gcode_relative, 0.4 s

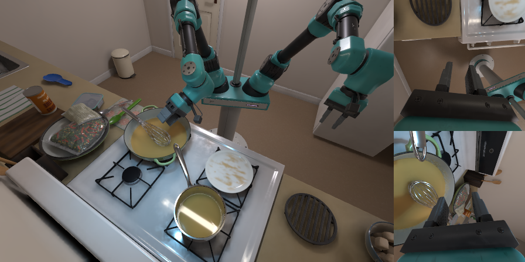R 697 -325 225, 53 -65 -54, 53 -24 81, 50. L 681 250 285, 21 -16 -96, -61 -79 0, 30. Camera 1163 -150 730, -64 -7 -76, -13 99 1

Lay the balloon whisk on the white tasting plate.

T1 G91 G1 X-42.4 Y-68.1 Z-2.1 A10.0 B11.9 C2.9 S50.0
